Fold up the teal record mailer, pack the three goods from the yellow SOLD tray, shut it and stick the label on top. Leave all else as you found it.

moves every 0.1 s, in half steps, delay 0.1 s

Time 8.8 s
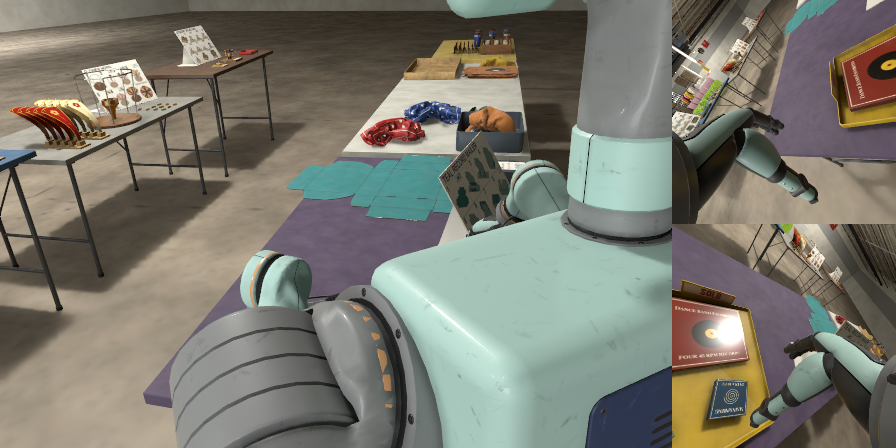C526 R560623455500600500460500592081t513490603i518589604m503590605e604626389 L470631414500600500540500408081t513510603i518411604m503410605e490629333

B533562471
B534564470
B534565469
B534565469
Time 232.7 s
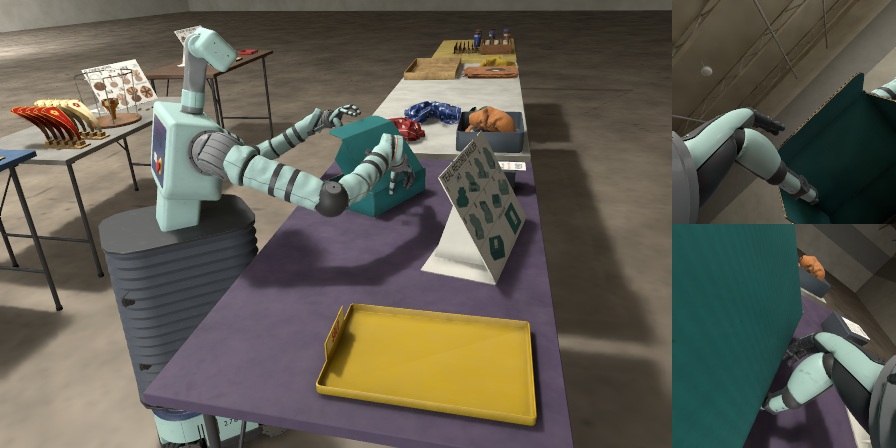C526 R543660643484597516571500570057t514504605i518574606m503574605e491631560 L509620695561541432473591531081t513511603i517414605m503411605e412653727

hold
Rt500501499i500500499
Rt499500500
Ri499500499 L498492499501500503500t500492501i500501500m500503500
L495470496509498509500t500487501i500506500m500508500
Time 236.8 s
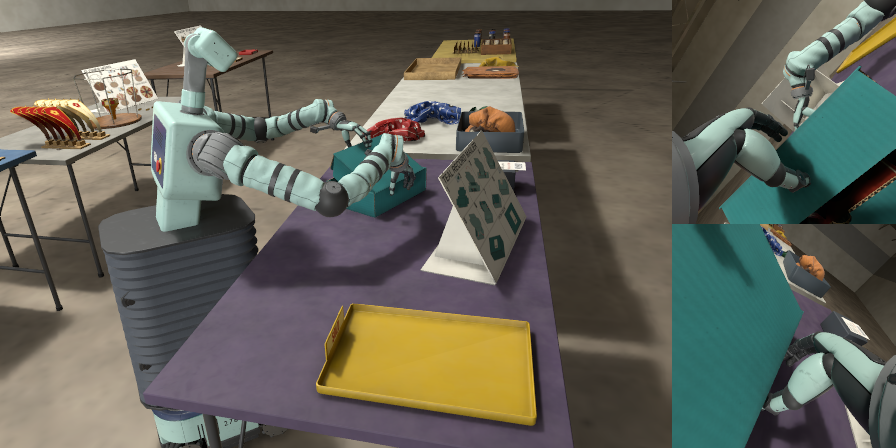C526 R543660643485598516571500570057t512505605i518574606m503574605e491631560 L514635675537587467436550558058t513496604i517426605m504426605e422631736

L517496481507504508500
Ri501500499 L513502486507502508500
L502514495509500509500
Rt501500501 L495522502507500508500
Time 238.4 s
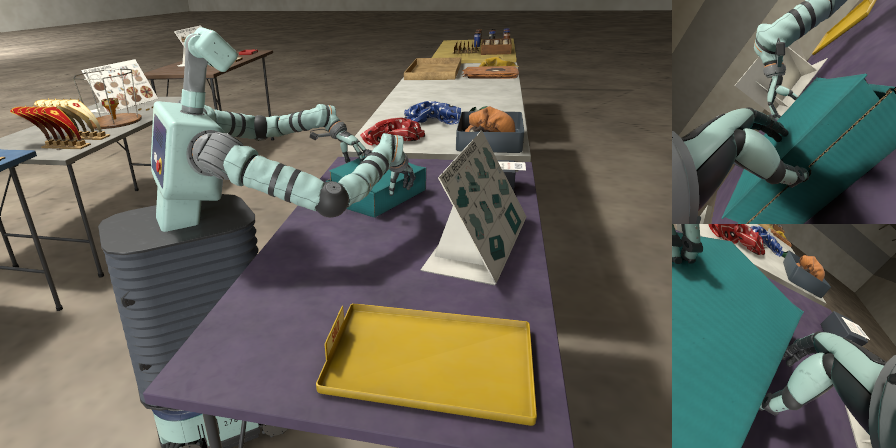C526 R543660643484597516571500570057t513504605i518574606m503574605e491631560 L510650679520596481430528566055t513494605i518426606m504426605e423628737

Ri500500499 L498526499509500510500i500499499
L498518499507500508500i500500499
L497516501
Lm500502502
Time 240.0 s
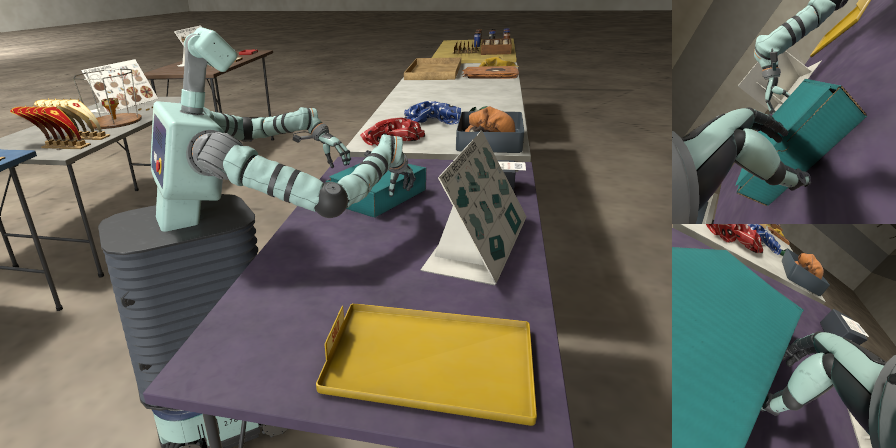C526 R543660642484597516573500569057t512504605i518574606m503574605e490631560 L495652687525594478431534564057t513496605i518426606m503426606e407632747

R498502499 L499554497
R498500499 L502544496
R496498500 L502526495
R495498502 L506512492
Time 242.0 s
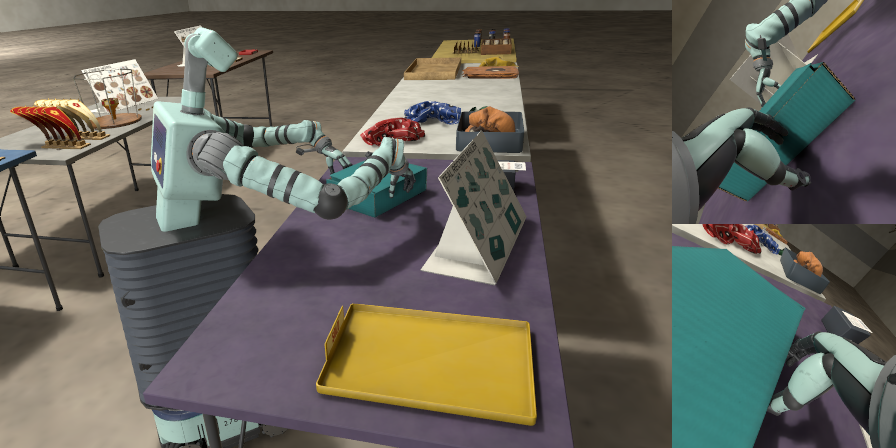C526 R543662642480596520574501568057t510505605i516574605m503574605e490632559 L497661685524595478430533563054t513496605i518426606m504431605e407638744

R495502502524498524500i505499500 L511438485507502508500m500479498
R494502504524498526500t509498500 L512440483507500508500m500478498
R494502504521498522500t510499500 L513446482507500508500m500478498
R494502504521500521500i506499500 L515452481506502507500m500479498
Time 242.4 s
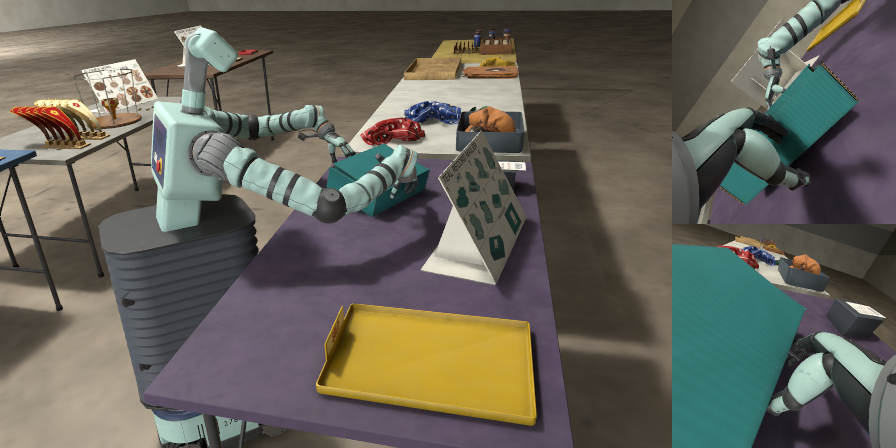C526 R543663641464587535573503568057t511504605i517574605m503574605e489635560 L500649682519597483428526565056t513496605i518426606m503428605e414630744

R496504505521500522500t510499500 L518456480506502507500m500480498
R496502505521498522500 L519456478507502508500
R493502506521498521500 L520458476507502508500m501482498
R493502506521498521500t510499500 L520462474507500510500
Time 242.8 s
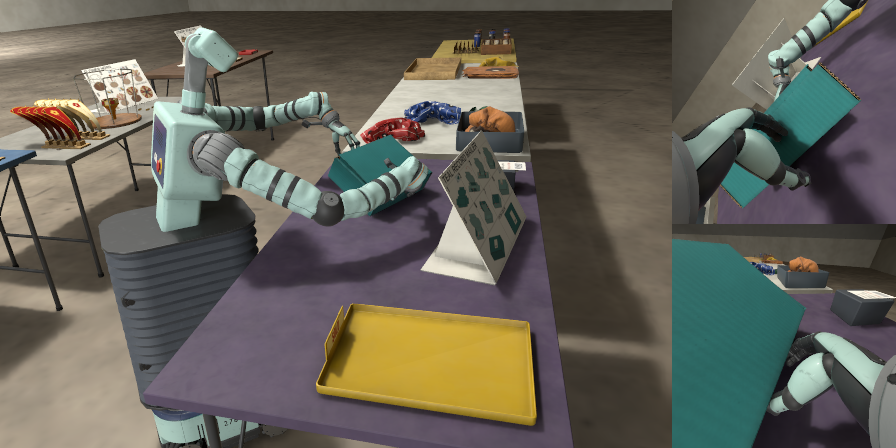C526 R544665641450572548573505568057t512504605i518574605m503574605e488638563 L504638679514598487428519566057t513496605i518427606m504425605e423619740

R493502506523498521500 L521464472507500508500m500483499
R493502506522498523500 L524466471507502508500
R492502507521500522500 L524470471507502508500
R492502507520500520500 L523476473507500508500i500498499m500484499
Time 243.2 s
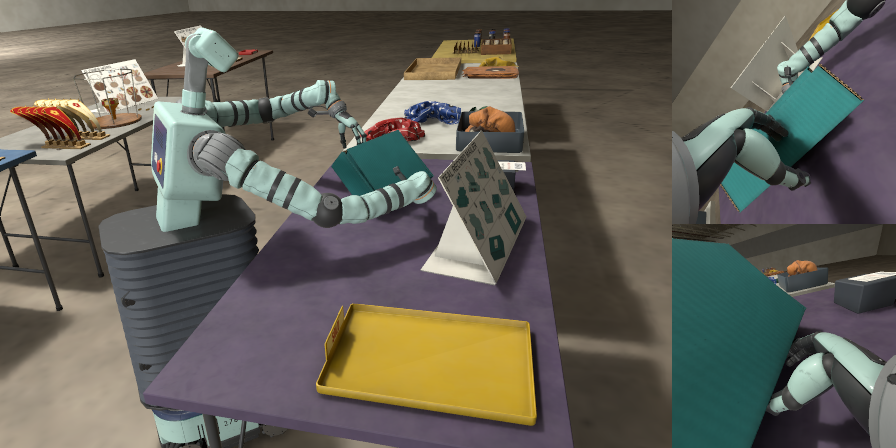C526 R544667641440555558572506569057t512504605i518574605m503574605e487641567 L509630674509599491427512567057t513496605i518428606m504424605e431610734

R492498507518498514500i505499501 L518484480i500497499
R492492507509498509500 L508492488503500503500m500485500
L501500494
Ri504499500 Li500497500
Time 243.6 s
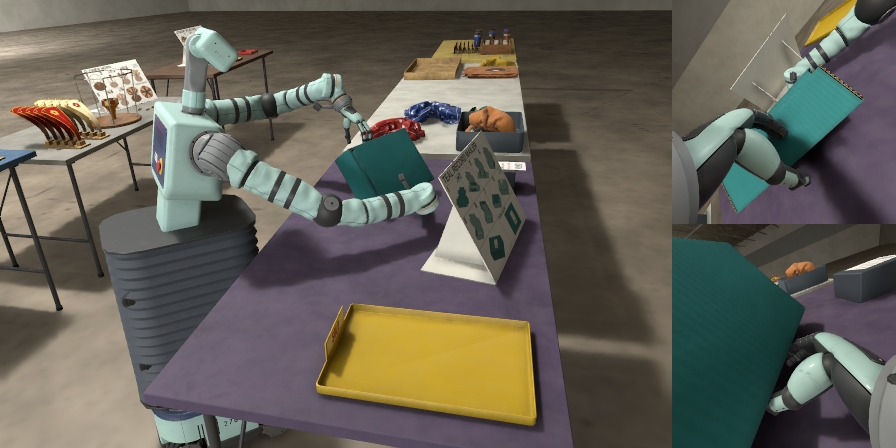C526 R544668641436546561571507570057t513504605i518574606m503574605e487642570 L512627671507600493426510567058t513496605i518426605m504423604e434607730

Lm499487501
Rt510499499
hold
R494484508500500496500 L492510503i499497500m499488501
R492478507490500487500i503498500 L481524513499500497500i499497501
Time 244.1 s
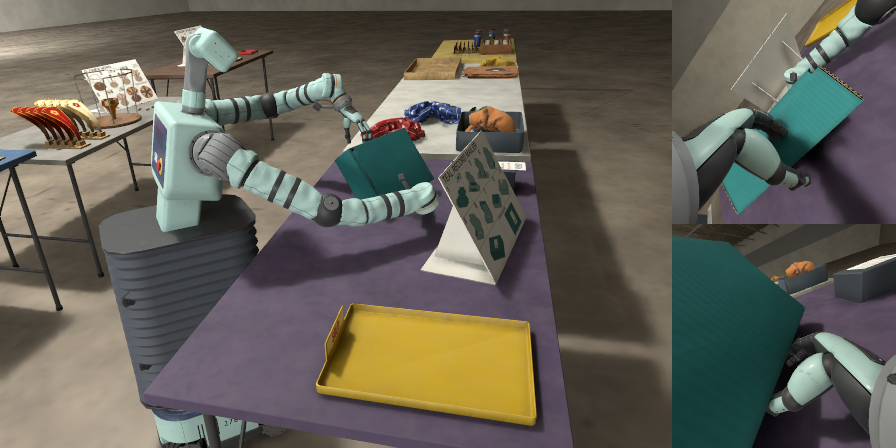C526 R544668641436547561572507570058t513504604i518574605m503574605e487642570 L512627671507600493426510567058t513496605i518426605m504424605e434607730

R492474507483498479500t510500500 L472534523495500496500
R491472509480498476500 L469542526495502496500m499488501
R491474509478500475500 L472546525495502496500i500495500
R490476509478500475500 L475548522494500495500
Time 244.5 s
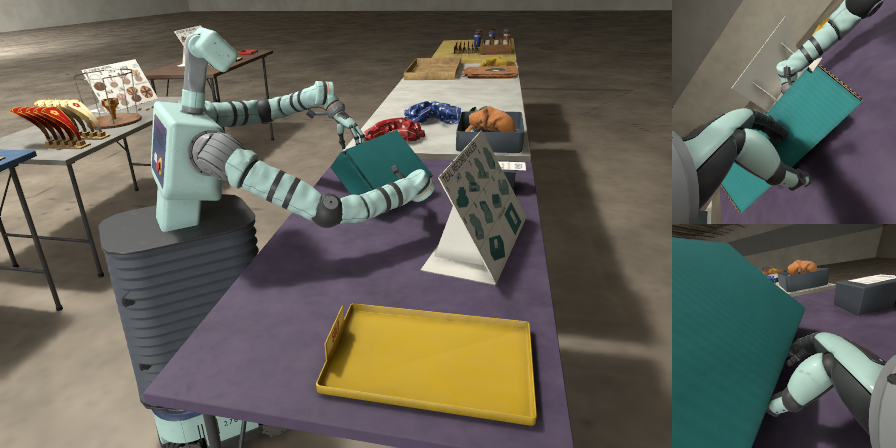C526 R544666641445564553572505569058t512504604i518574605m503574605e487640566 L506634676512599489427516567056t513496605i517428606m503426606e428613736

R490478509480498476500 L477550518494500495500
R490480509480498476500t510500501 L477552516495500496500i501494499m500486500
R489480510479498478500 L481554513495500496500i501493499
R489482510479500478500i503499501 L484556511495500496500
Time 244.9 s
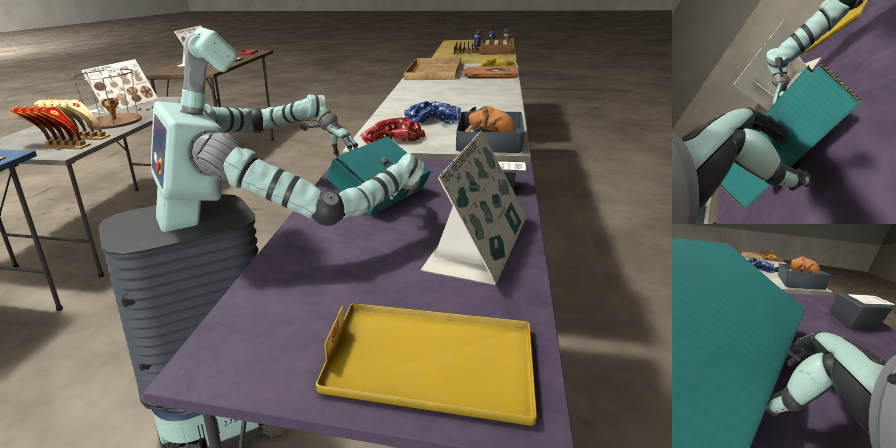C526 R543664641458582540573503568057t513504604i518574605m503574605e488637561 L501644681518597484428524565057t513496605i518426606m503426606e419623742

R488484512480500476500 L487558510495502498500
R485486513480498476500i503499500 L489562506495502498500m500486499
R485490513481498478500 L492560503495502496500i500496499
R486492511482498481500 L494550499497502497500
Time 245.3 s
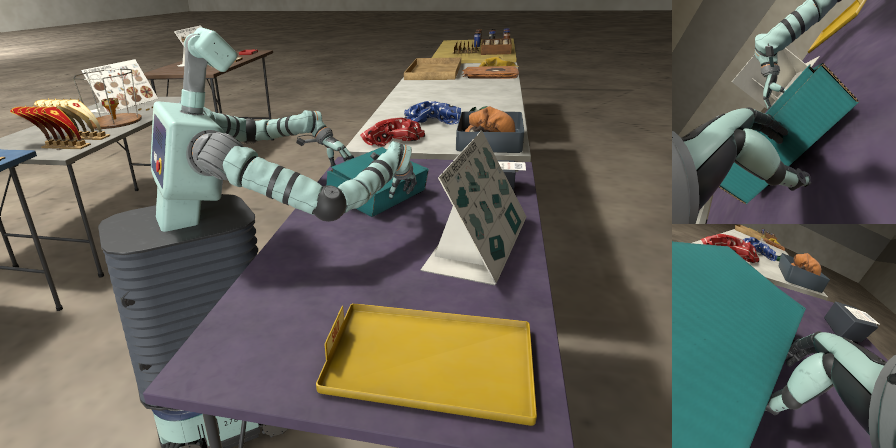C526 R543662642476594524574501568057t513504605i518573605m503574605e490632559 L497657685524595479430532564056t513496605i518425605m503429607e409636744

R489494510487498485500 L497538497499500497500i500497499m501483498
R490496509493498490500t510501499i503500500 L501526494498500499500m501482498
R490496507496500494500 L497512497i500498500
R495496502t509501499 L491500500i500499500m501480497
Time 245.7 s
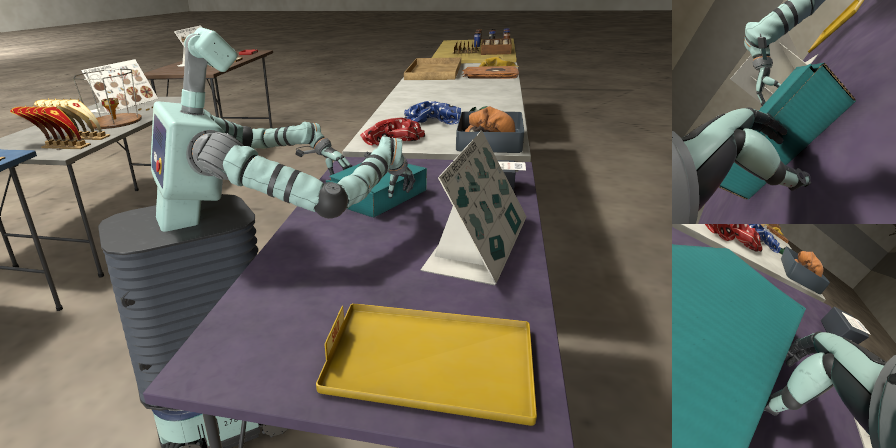C526 R542662642484597516573500568058t513504604i518574605m503574605e490631559 L497663685526594477430535563057t513496605i518423605m503429606e406640743

R497496501 L489490506i500502500
R497496501 L489476506i500503501
R497496501t507502500 L490456502m501490498
L493434501i500502500m500494499
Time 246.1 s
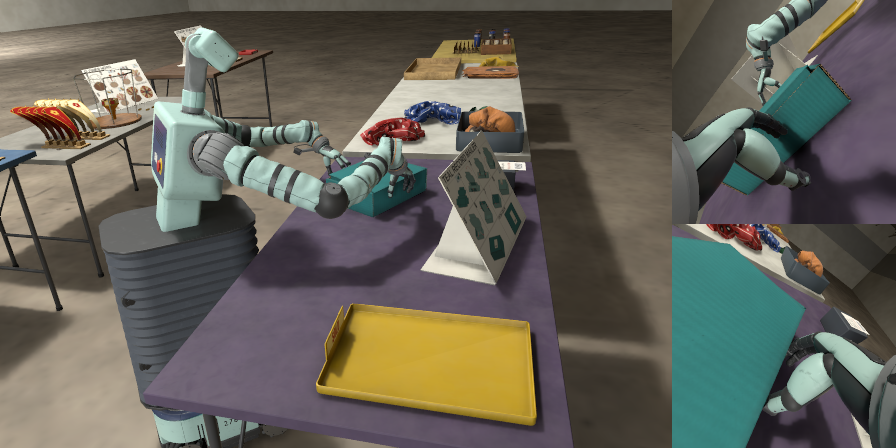C526 R543662642485597516573500568058t517504604i520573605m503574605e490631559 L494660687525594477430534563063t513496605i518424605m504416604e404637746

Rt504502501i500501501 L503432497502502501500m500499500
R498496499500500500500t501502501i498501500 L517452490503502503500m500508502
Rt500501501 L535472481507502508500m500512501
Rt499501500 L555482470512502512500m500510500
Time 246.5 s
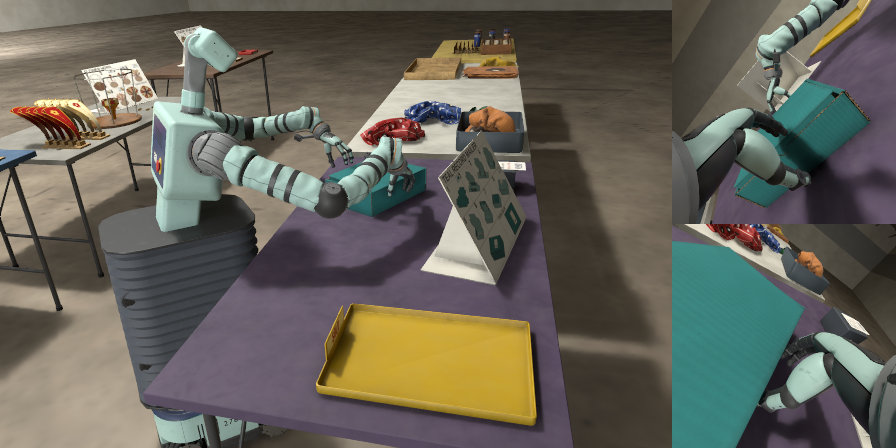C526 R543662642485597516573500568057t519505605i519574606m503574605e490631559 L499650685522595480430530565060t513496605i518426605m504420605e412630745

Rt498501500i499500500 L555488470510502511500m500506500
Rt497500500 L532496482507502508500
Rt496499500 L510504491
Rt496499500 L501514498
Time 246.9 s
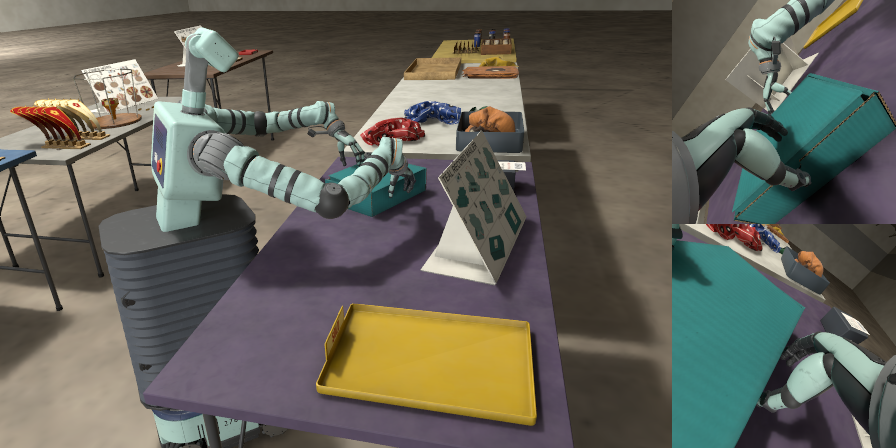C526 R543662642484597516573500568056t516505605i518574605m503574605e490631559 L507649681515598485429521567058t513496605i518426605m504425605e422625739

L498520499502500501500
L498520499
L498516499
L498510499m499500500
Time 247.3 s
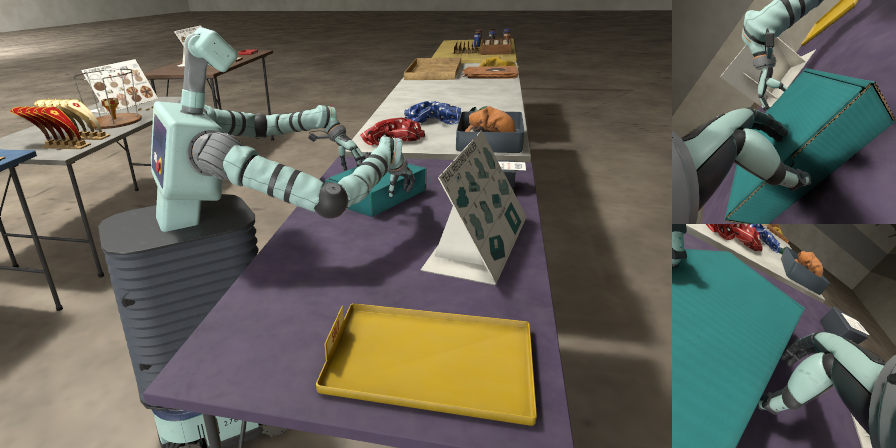C526 R543662642485597516573500568057t513505605i518574605m503574605e490631559 L507653680515598485429521568057t513496605i518426605m504426605e422627738

L497504501
hold
hold
R493472490499496497500 L492484494500496500500m500500501
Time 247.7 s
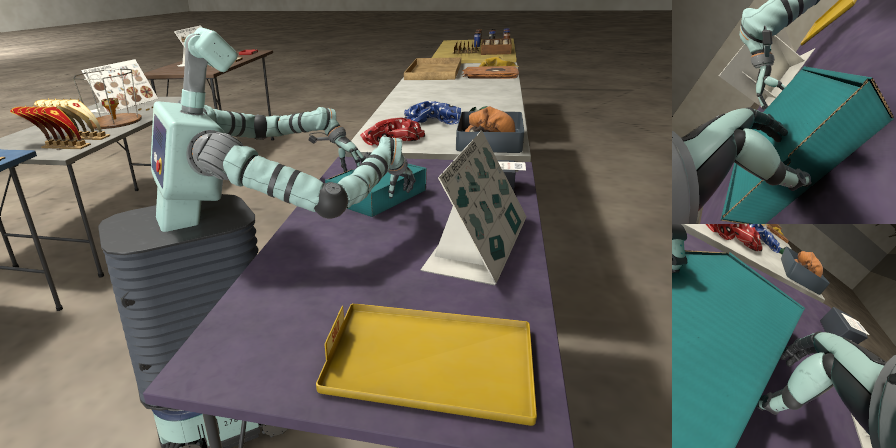C526 R543662642485597516573500568057t513505605i518574605m503574605e490631559 L507655680515598485429521568057t513496605i518426605m503426605e422628738

R490448478498494495500 L484468486500492500500
R483444470499492493500 L477464479500488500500
R473450466500488491500 L468468473501486498500
R453466459498482486500 L454480460504482500500
